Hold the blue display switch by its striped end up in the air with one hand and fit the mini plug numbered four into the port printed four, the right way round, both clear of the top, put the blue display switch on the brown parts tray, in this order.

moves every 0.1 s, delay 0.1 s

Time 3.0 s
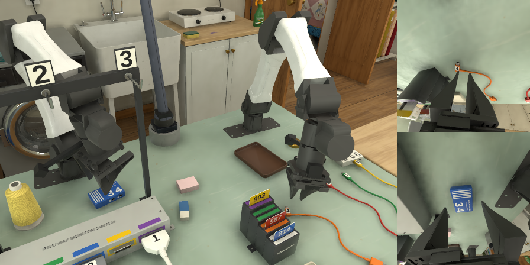C533 R435637400511599510429500571075 L555638395493592462600509502021

R496524496497499504500 L491507497494495501500
R498522498 L491508497494495501500
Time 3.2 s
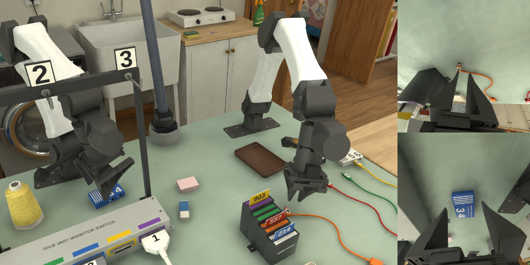C533 R434641399508599508429500570075 L554639394493591458599510504021

R499517500 L493510497
R500511501 L496508497498498500500
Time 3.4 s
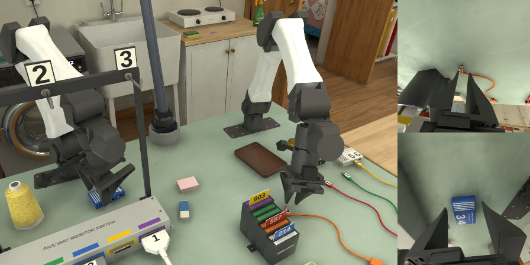C533 R434645399508599507429500570075 L552641394494589455599510507021

L498504498499499500500
R499502500
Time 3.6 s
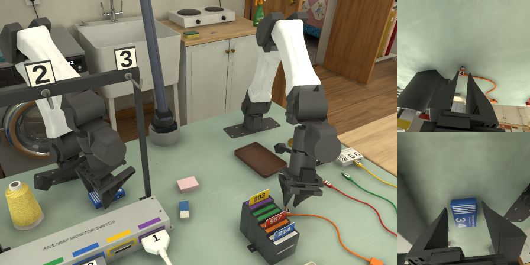C533 R434646399508599508429500570075 L552642393494589455599510507021

hold
hold
R500500502500500500500 L498502501499500500500
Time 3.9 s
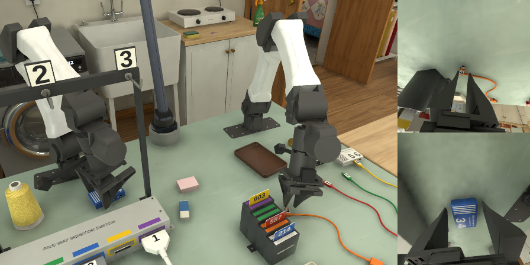C533 R434646399508599508429500570075 L552641393494589454599510507021

R501499503500500498495 L497502500498499499500
R501498503 L497504499498499499500
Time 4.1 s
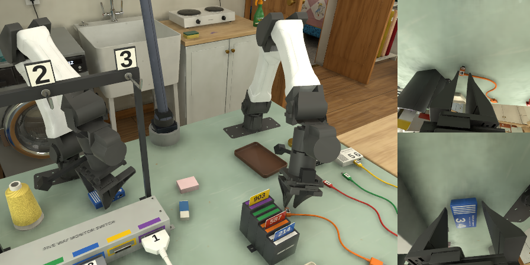C533 R434646399509599507429501570070 L552642393495588454599510508021

R501499502500500499493 L498505497
L499506496
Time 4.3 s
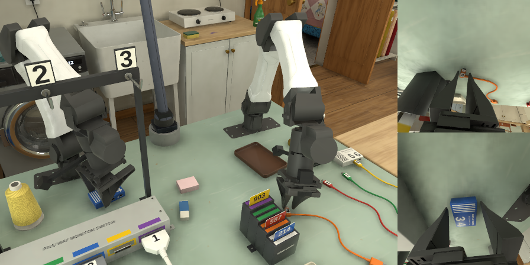C533 R435645399510599507429502570066 L551643393495588453599510508021

R499500501501500500460 L500506496499500500478
R499500501501500500460
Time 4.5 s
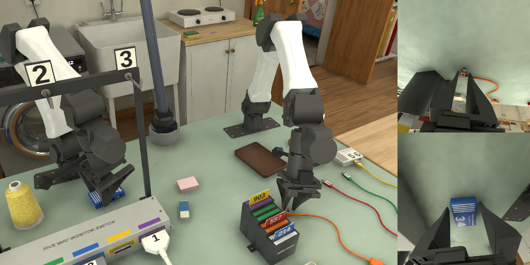C533 R434645399510599507429502570049 L551644392495587452599510508017

R500500502501500500490 L499505500
R500500501500500500490
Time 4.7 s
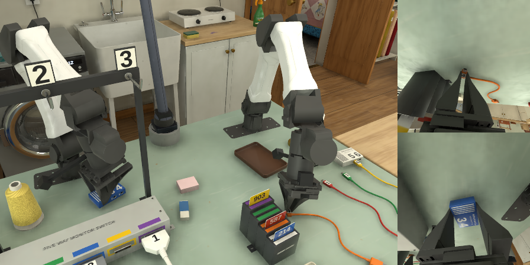C533 R435645399510599508429502570049 L551644391495587452599510507010

R500500501500500500490
R500491502499501497500 L501501503501499500500
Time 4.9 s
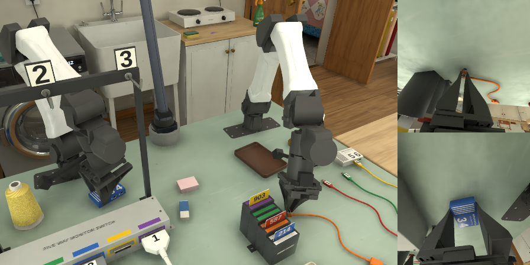C533 R435645399510599507429502570049 L551644391495587452599510507010

R502477504496503492500 L504496505501497500500
R509461510492507485500 L505493510501495501500
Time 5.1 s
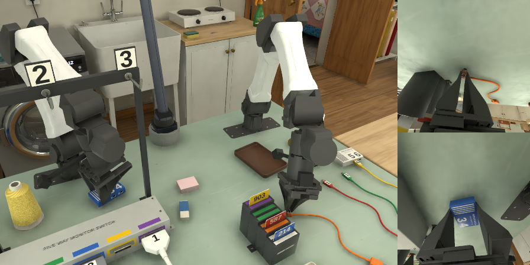C533 R435640401515599504431508572049 L552643392496588452599510510010

R518450519490512479500 L507493515500493501500
R529459530494516482500 L509496519499491501500
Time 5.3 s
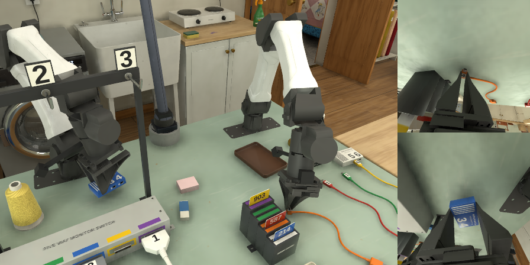C533 R439631404530595496439522576049 L553642395498588452598510514010

R541480538501519491500 L509498520500490501500
R549504540507520502500 L509500520500490501500
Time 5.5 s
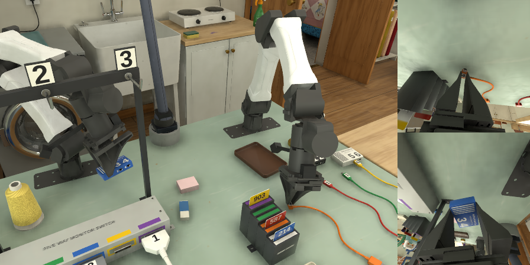C533 R444628410533594494447524582049 L555642398499588452598511519010

R554517536509520508500 L508500517500491501500
R552524531509518511500 L506502515499493500500
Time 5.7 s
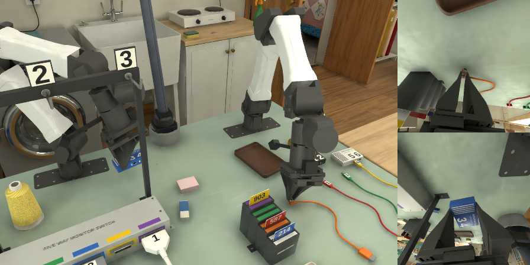C533 R453631417527596495458517589049 L556642402501588453596512525010

R547526525509515511500 L504503510499495500500
R537527518507512510500 L503506506
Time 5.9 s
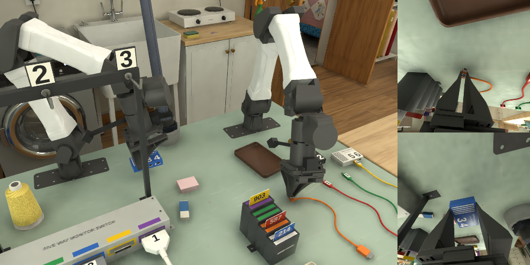C533 R464637423517598499468507594049 L556643404503588452595512528010

R528526512505510507500 L502507503500498500500
R518522508503507505500 L501506502
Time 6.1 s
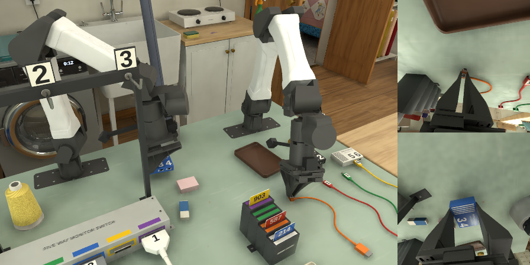C533 R468642425513599501473503596049 L556644405503588452595512528010

R511517505502504502521 L501505502501499500512
R507510502
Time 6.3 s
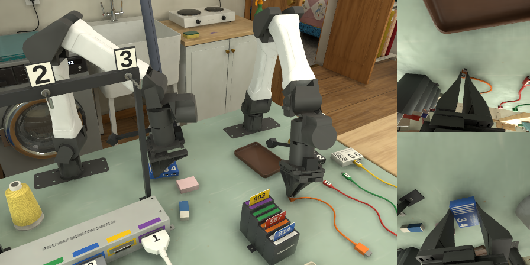C533 R469644426511599501475502597054 L557644405503588452595512528012

R505506501501500499500
hold
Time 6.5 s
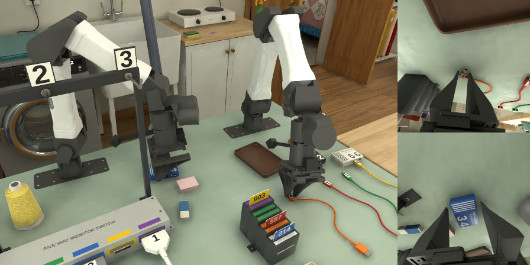C533 R470645426512599502476502597070 L557644405503588452595512528022

R500503502500500501505
R499502501501500497500 L501500503502499500500
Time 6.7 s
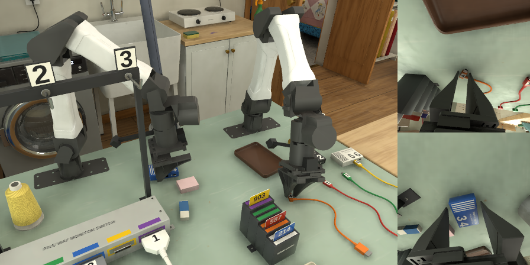C533 R470646426512599502475501597075 L556644405503588452595512528022

R499500500502500490500 L499494505504500501500
R498498501504499483500 L499490505510501502500
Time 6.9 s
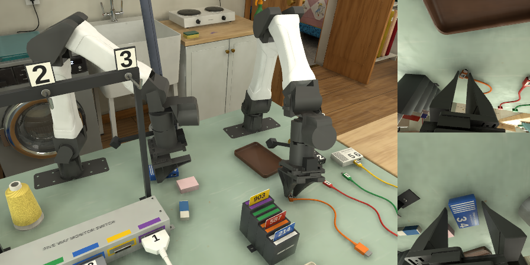C533 R470646426519598503475501597075 L556643406502590456595512529022

R498496500505499477500 L501488501516501503500
R498496500506499473500 L501489497521502504500
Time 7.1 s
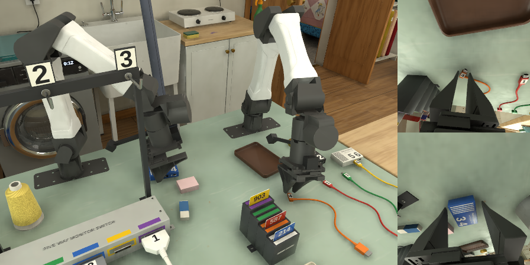C533 R470645426530595506475501597075 L556642406500593463595511529022

R497498500507499471500 L501492497524503505500
R496500500506499474500 L500496498526503504500
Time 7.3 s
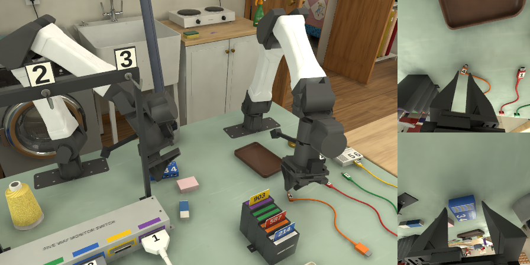C533 R469644426548587511475501597075 L556640405496597477595510529022

R496501500505500479500 L499499498527503504500
R497501501503499486500 L501501499524502503500
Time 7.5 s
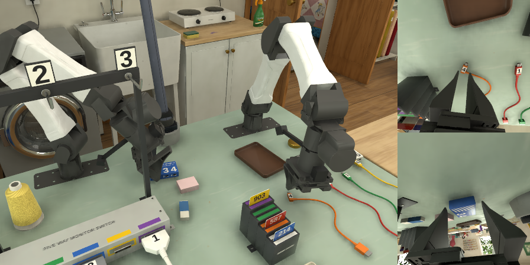C533 R469644426560579514476501597075 L556640405493600494595508529022

L501504499521502502500
L501504500514501501500
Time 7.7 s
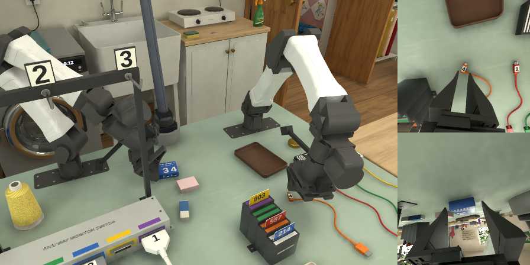C533 R469645426564575515475501597075 L556640405491599507596506529022

L500503500508501501500
hold
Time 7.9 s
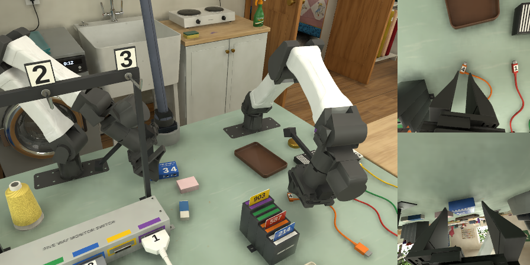C533 R468645426564575515475501597075 L557641404490599513596505529022

hold
R499501500 L500502500
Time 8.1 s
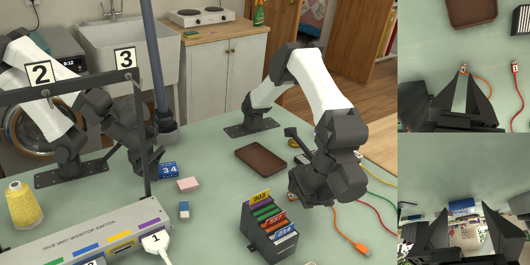C533 R468645426564575515475501597075 L557641404490599513596505529022

R497503498500499499500 L499505500501503498500
R494505497500498499500 L498508500502506497500
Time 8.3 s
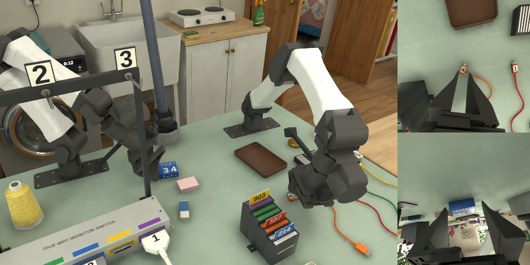C533 R468645426565575516475501597075 L557641404491599514596505528022

R495504497500498499500 L499510500502508496500
R498502499 L500512501502510495500
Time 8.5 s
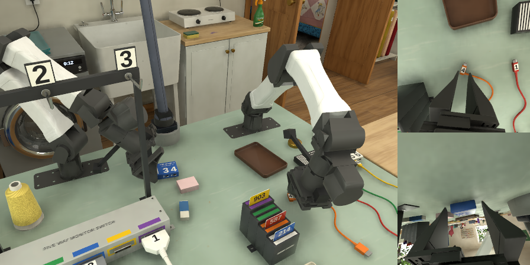C533 R467646425565574516474502596075 L556643404495599516598501522022

L500512500501510495500
L500510501501508496500
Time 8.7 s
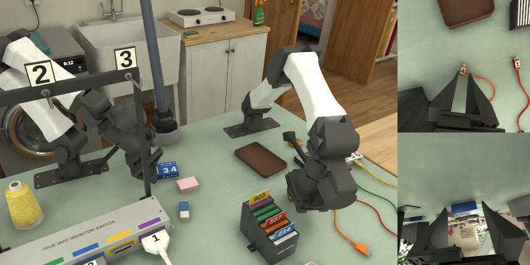C533 R467646425565574516474502596075 L556644404499599516599499517022

L500507501501505497500
hold
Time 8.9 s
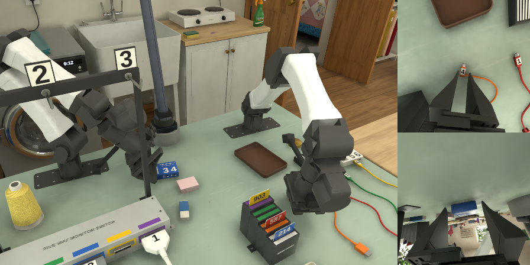C533 R467646425565574516474502596075 L556645404501599516599497513022

hold
hold
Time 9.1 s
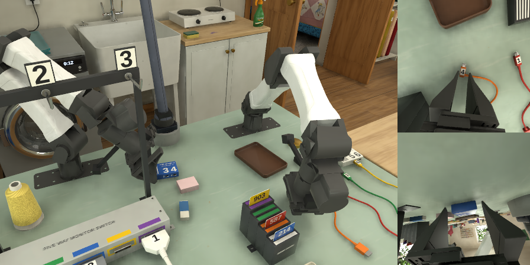C533 R467646425565574516474502596075 L556645404502599516599496513022

R499500501500499498495 L497506502503500501500
R499500501500499497489 L496508503504499502500
R499500501500499496500 L497509503505499502500
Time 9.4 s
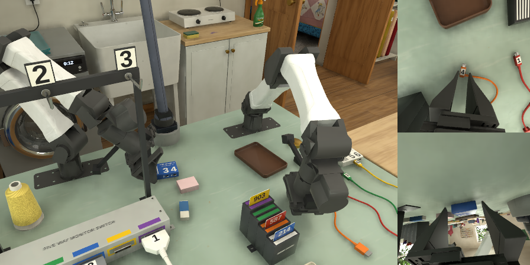C533 R467646425566573517473502596064 L556647405500598519599497514022

R499499500500499497500 L497507502504499501500
L497507502
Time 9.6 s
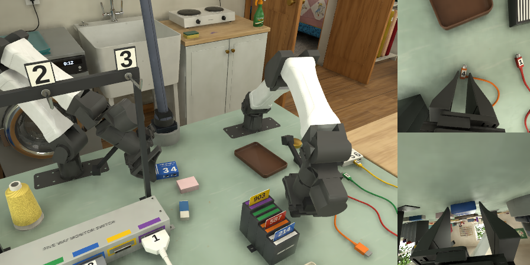C533 R467646425567572517473503596064 L556647405500598520599497514022

R500500500500499499460 L498507502503499501478
R500501500500500500460
